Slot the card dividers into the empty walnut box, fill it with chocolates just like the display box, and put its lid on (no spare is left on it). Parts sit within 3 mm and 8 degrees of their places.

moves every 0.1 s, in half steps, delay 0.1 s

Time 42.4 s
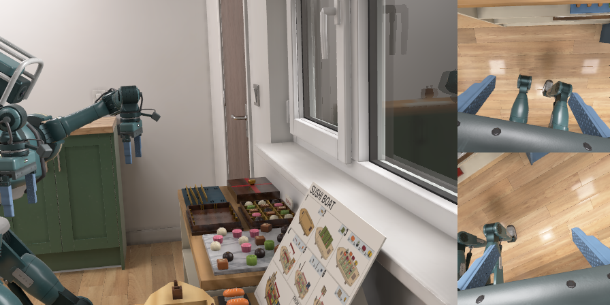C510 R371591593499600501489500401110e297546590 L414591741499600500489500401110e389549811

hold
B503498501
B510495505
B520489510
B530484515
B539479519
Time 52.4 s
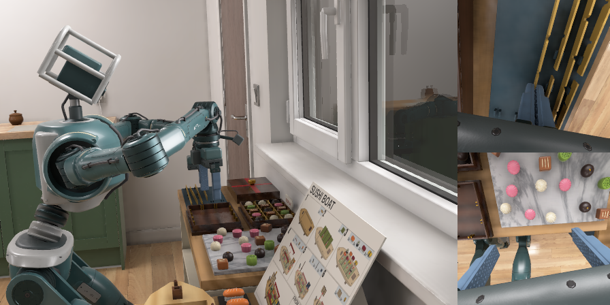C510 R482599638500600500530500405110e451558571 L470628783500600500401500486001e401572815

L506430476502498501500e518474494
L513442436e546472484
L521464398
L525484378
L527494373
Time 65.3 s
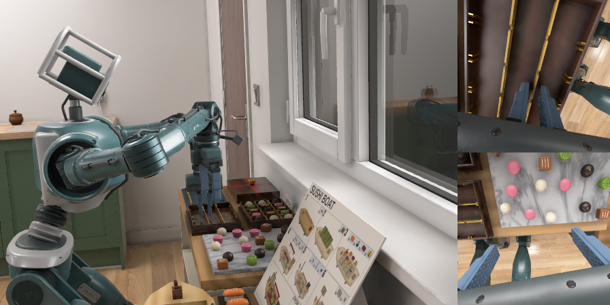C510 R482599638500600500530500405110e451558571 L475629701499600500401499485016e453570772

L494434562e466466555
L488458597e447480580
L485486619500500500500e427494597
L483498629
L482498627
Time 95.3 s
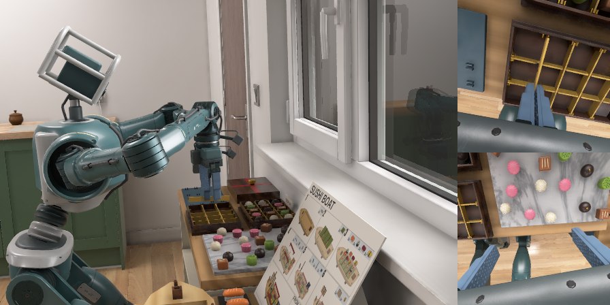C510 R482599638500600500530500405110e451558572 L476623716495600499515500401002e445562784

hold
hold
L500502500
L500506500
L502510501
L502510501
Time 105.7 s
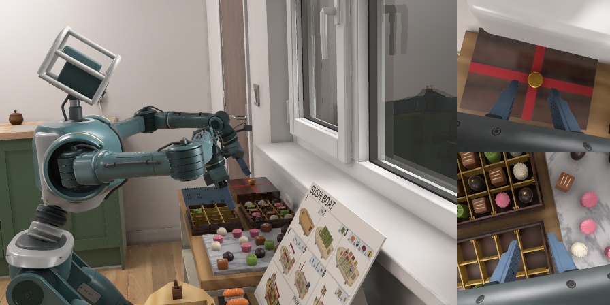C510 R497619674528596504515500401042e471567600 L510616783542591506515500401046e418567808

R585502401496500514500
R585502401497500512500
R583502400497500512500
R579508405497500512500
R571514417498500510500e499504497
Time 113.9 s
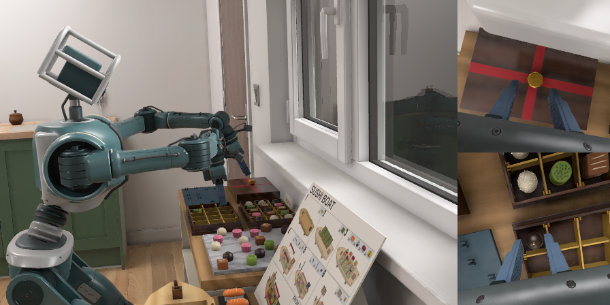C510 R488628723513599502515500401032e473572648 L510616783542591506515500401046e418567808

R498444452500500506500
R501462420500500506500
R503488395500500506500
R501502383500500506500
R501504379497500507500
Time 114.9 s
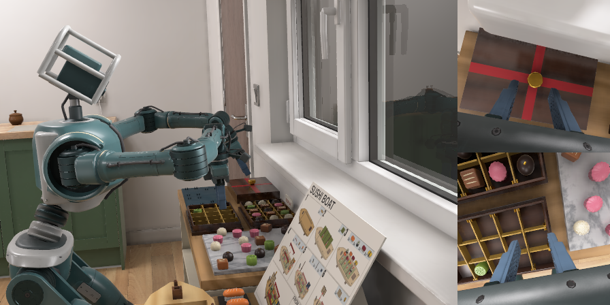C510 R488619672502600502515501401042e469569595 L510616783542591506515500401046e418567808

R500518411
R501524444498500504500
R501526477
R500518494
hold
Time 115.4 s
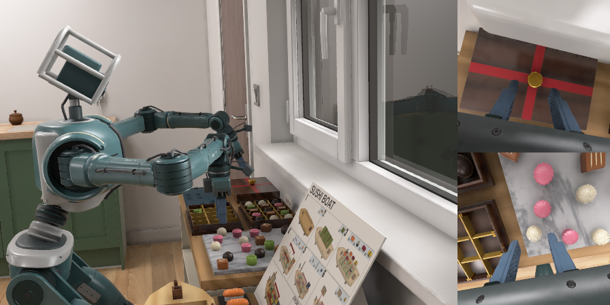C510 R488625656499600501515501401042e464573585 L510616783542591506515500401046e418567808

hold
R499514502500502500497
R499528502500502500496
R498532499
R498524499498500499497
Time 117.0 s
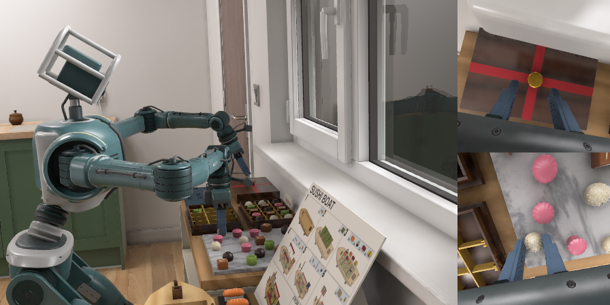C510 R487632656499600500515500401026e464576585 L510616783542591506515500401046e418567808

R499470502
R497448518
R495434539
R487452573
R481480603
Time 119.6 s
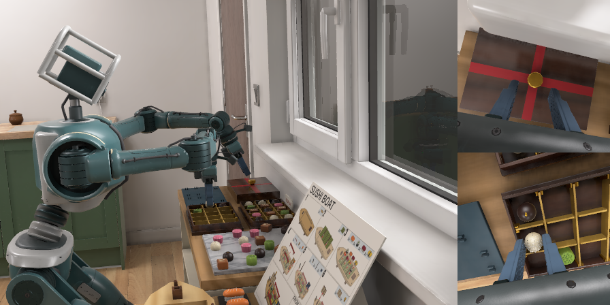C510 R476629722498600500515501401026e473573647 L510616783542591506515500401046e418567808

hold
hold
hold
R500498500
R500484500
R502466494500500500510
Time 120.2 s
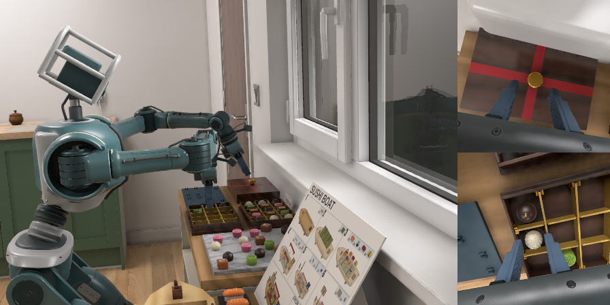C510 R477629722498600500515501401032e473573647 L510616783542591506515500401046e418567808

R509452469
R518446440
R529466408e513478410
R536488387e510488392
R538500377
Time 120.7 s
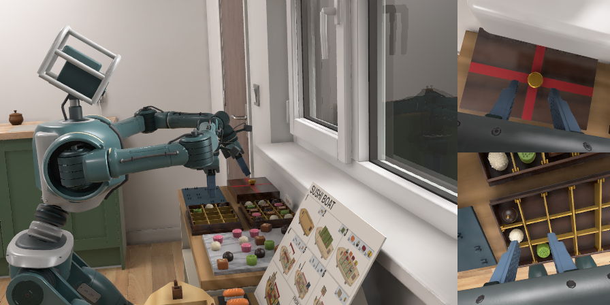C510 R480619710499600501515501401042e475568635 L510616783542591506515500401046e418567808

R538502377
R539502375
R538502377498500499500
R537502379e469498398
R536504376
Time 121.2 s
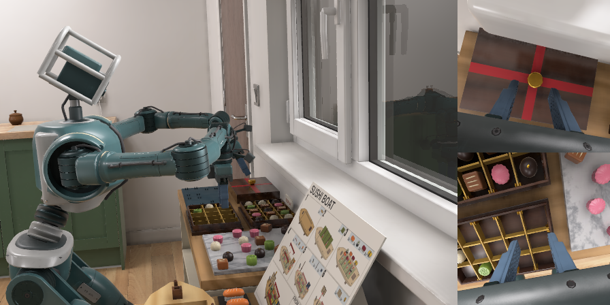C510 R491619673499600501515501401042e470569598 L510616783542591506515500401046e418567808

R538502377
R538502377
R535506385
R531514398
R520524437
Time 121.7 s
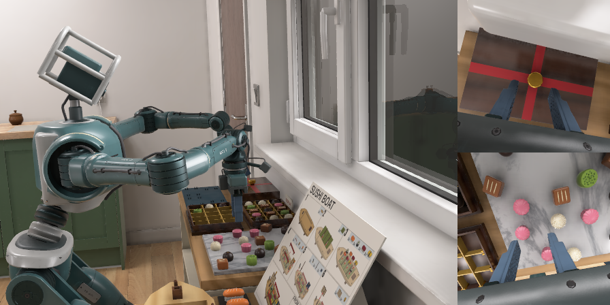C510 R500620644499600501515501401042e461571580 L510616783542591506515500401046e418567808

R509528473
R503520493
hold
hold
R499500502
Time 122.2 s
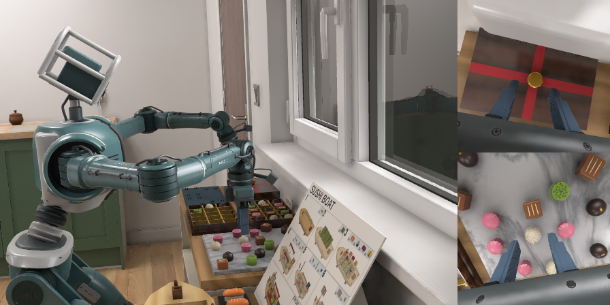C510 R502625635499600501515501401042e457573575 L510616783542591506515500401046e418567808

hold
hold
R499516502500500500497e500500500
R499530502500500500496e500504500
R500530500
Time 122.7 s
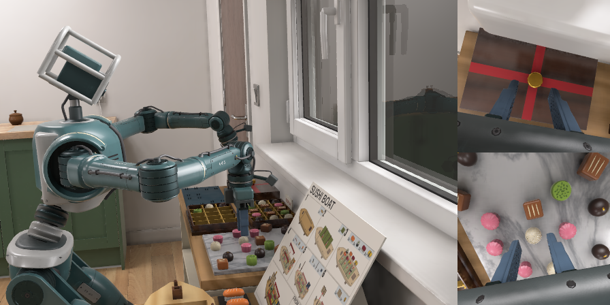C510 R502627635499600501515501401038e457573576 L510616783542591506515500401046e418567808

R500524500500500500497
R500514500
R500506500500500500497
R500502500
R500502500500500500497
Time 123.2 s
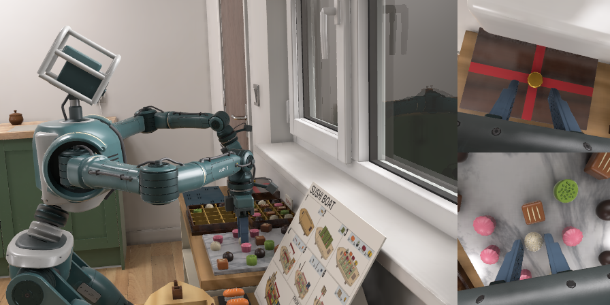C510 R502631635499600501515501401032e457575576 L510616783542591506515500401046e418567808

hold
R500500500500500500497
hold
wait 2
R500496500
R500482500
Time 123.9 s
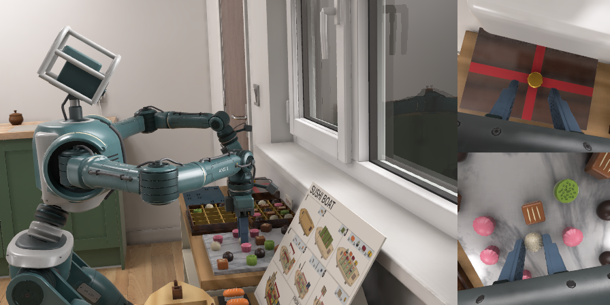C510 R502632635499600501515501401027e457575576 L510616783542591506515500401046e418567808

R498464506500500500497
R488444528500500500496
R477436555500500500509
R462458586e532480544
R452486610500500500497e541484563
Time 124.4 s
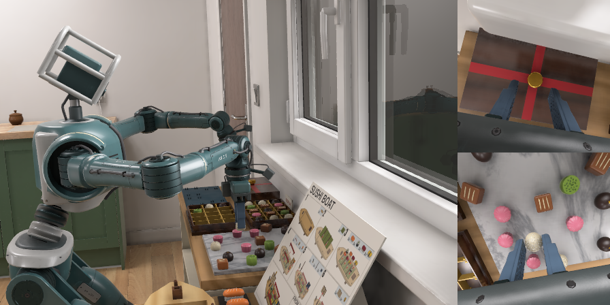C510 R500621641499600501515501401026e459571578 L510616783542591506515500401046e418567808

R446500619500500500509e545492575
R445500622e543492585
R445498622502500501500
R447500621
R447498621
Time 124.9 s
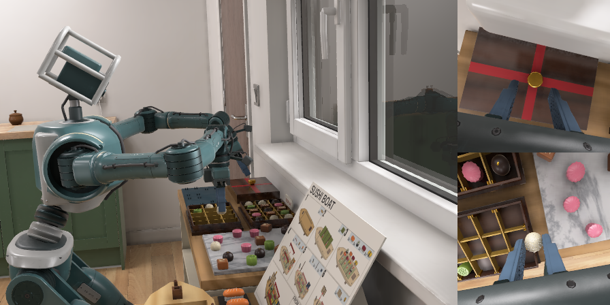C510 R486619672499600500515500401026e471568599 L510616783541591506515500401046e418567808

R446500620
R447500621e510490617
R447500621
R449504611
R455512598
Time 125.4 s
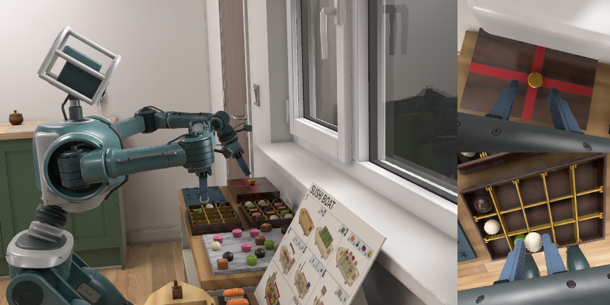C510 R471619708499600499515500401026e475567637 L510616783542591506515500401046e418567808

R471522564
R488530530
R498522506
hold
hold
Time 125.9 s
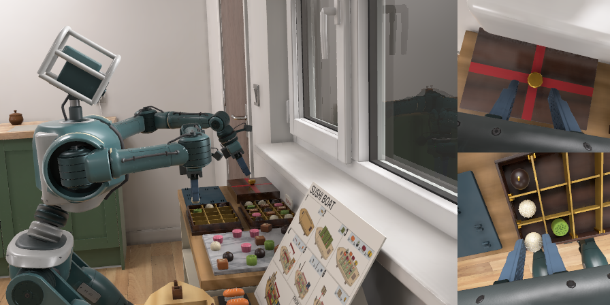C510 R465624720499600500515500401026e473570645 L510616783541591506515500401046e418567808

hold
hold
R500512500
R499522502
R499524502
R499518502
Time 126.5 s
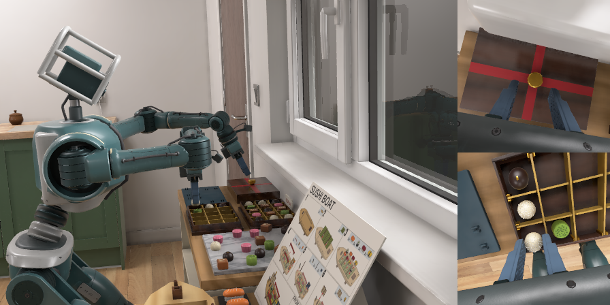C510 R465626720499600500515500401026e473571645 L510616783542591506515500401046e418567808

R498512499
R500508500499500502510
R500504500499500502506
R500500500500500500500
hold
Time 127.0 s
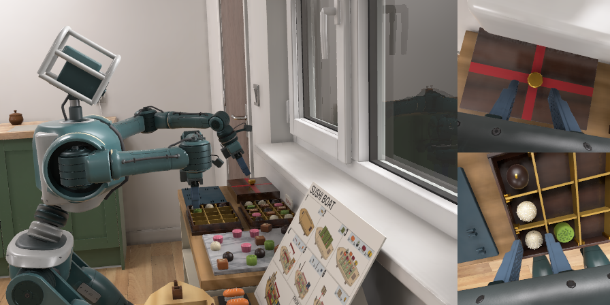C510 R465630720498600500515500401035e473573646 L510616783542591506515500401046e418567808

R500496500
R500484500
R502468494500500500510
R514452471e506472470
R527448444e510466446
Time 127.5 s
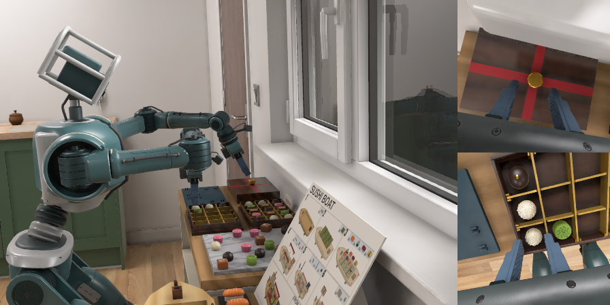C510 R465626720499600500515500401036e473571645 L510616783542591506515500401046e418567808

R544464414
R552488396
R556500387
R556502387
R558500387e485500394
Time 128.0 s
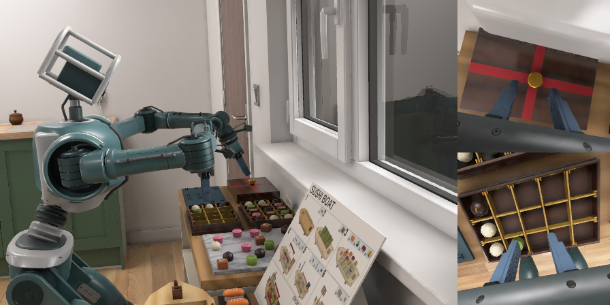C510 R478619693498600501515501401042e475568615 L510616783542591506515500401046e418567808

R558500387
R557502385
R556502387
R553506394
R545514406
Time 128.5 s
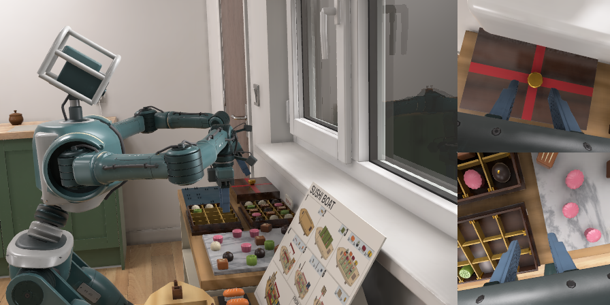C510 R492619666498600501515501401042e469569594 L510616783542591506515500401046e418567808

R529524441
R513528475e490504483
R505520493 Le500496500
hold
hold
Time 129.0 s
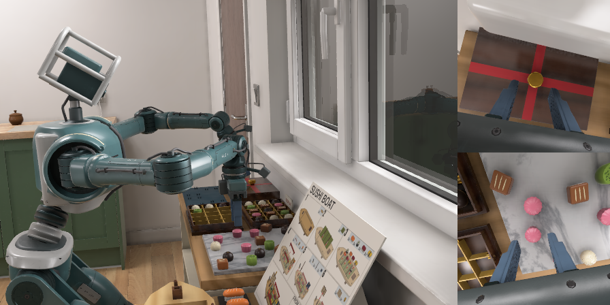C510 R498624652498600501515501401042e464571585 L510616783541591506515500401046e418567808

hold
R497514501500500500497
R497528501500500500496
R497532501
R499524502500500500497
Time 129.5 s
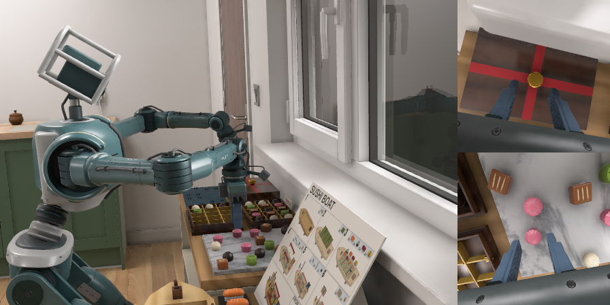C510 R498627652498600501515501401038e464572585 L510616783542591506515500401046e418566808

R499514502
R500506500500500500497
R500502500
R500500500500500500497
R500500500
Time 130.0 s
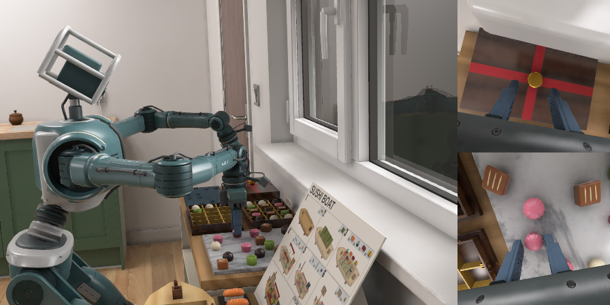C510 R498631652498600500515501401032e464574585 L510616783542591506515500401046e418566808

R500500500500500500497
hold
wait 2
R500498500
R500484500
R498466504
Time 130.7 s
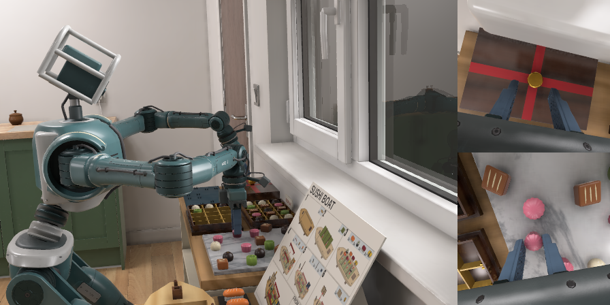C510 R498630652498600500515501401027e464573585 L510616783542591506515500401046e418566808

R496446524
R493436553
R487454588
R483484614
R480498626
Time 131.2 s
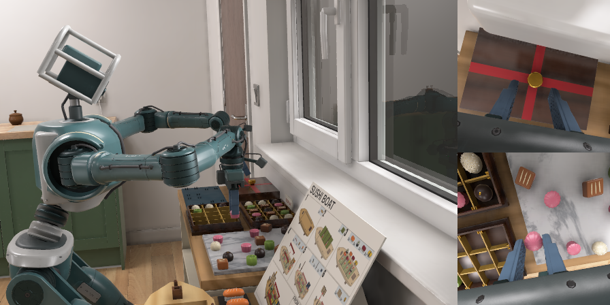C510 R497618663499600500515501401027e469569594 L510616783542591506515500401046e418566808

R479500628
R480500626e519492616
R481502624e509490614
R481506618
R483512603
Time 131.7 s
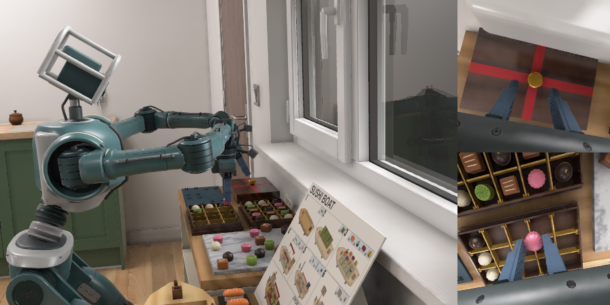C510 R492618697498600500515500401027e476568625 L510616783541591506515500401046e418567808

R490522565
R497530529
R502522505
hold
hold
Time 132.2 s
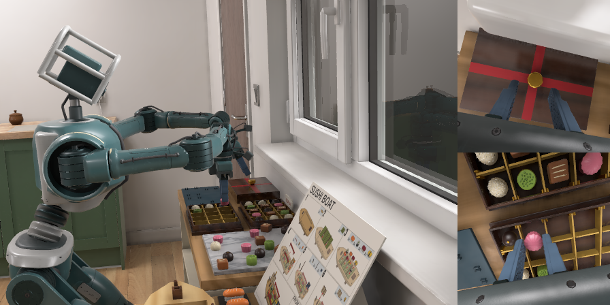C510 R489623712498600500515500401027e475570639 L510616783542591506515500401046e418567808

hold
R498514499
R497526501
R498528499
R498522499
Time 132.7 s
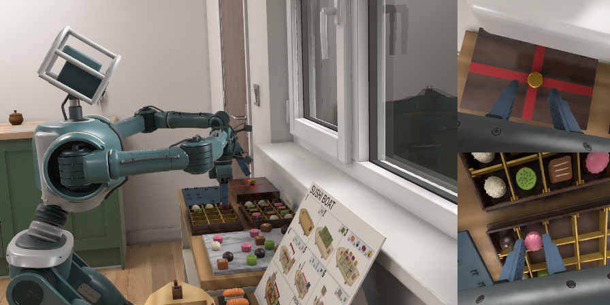C510 R489627712498600500515500401027e475572639 L510616783542591506515500401046e418567808

R500516500
R500510500500500500505
hold
R500498500
R500482500
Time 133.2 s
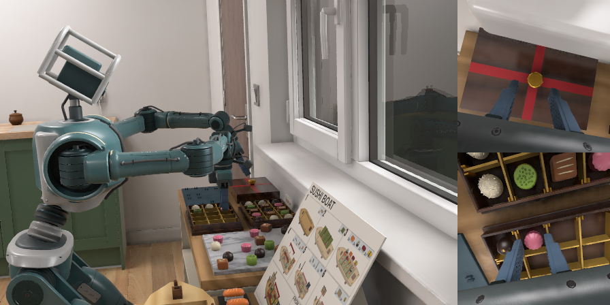C510 R489630712498600500515500401032e475574639 L510616783542591506515500401046e418567808

R498466499500498500500
R492462499500488500500e500476496
R486466498502478501500e500478494
R482478497502470501500e500484494
R484490498501464503500e500496494
